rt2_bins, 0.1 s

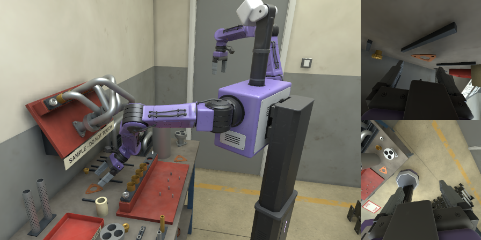R 468 -379 1267, 0 0 -100, 0 -100 0, 94. L 565 449 846, 29 71 -64, -93 38 0, 88. Base. Camera -348 932 1523, 61 -71 -36, -75 -66 2

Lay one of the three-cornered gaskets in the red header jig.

0 128 128 128 128 128 128 0 129 132 125 128 128 128 15 128 128 128
